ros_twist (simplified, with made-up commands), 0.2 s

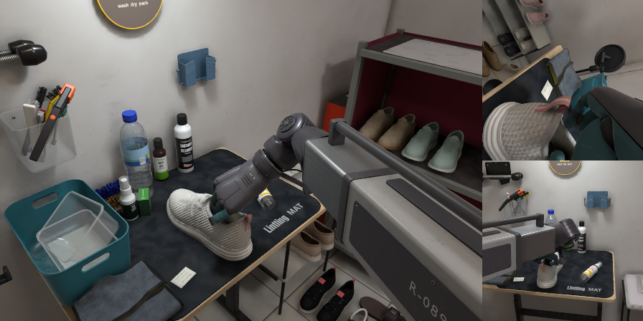R 601 291 783, 35 36 -86, -71 70 -1, 14, tips 17 22 105, 17 69 105, 7 33 72, -8 29 67, -17 31 58. Camera 36 264 1283, 84 -1 -54, 0 -100 2

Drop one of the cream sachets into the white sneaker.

twist: {linear: {x: 0.000, y: 0.000, z: 0.000}, angular: {x: 0.00, y: 0.00, z: 0.00}}
gripper: {position: 0.015}
thumb: {thumb_x: 0.000, thumb_y: 0.000, thumb_z: 0.000}
index: {index_x: 0.000, index_y: 0.000, index_z: 0.000}
middle: {middle_x: 0.000, middle_y: 0.000, middle_z: 0.000}
ring: {ring_x: 0.000, ring_y: 0.000, ring_z: 0.000}
little: {little_x: 0.000, little_y: 0.000, little_z: 0.000}
